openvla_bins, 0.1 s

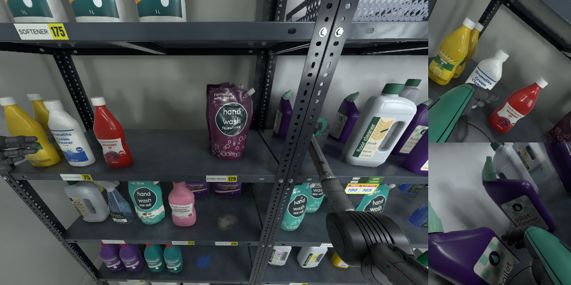R 446 -102 684, 11 -22 97, 99 6 -9, 96, tips 15 -17 120, 21 111 122, 4 112 123, -13 112 119, -28 109 99. L -389 20 285, 79 -2 61, 57 38 -73, 96, tips 15 17 120, 21 -107 124, 4 -112 123, -13 -112 119, -28 -109 99. Base. Camera 299, 0 -89 -46

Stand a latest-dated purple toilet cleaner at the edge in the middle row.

128 128 128 128 128 128 255 128 128 128 128 128 128 128 128 128 128 128 128 128 128 128 128 128 128 128 128 128 254 128 128 128 128 128 128 128 128 128 128 128 128 128 128 128 128 128 128
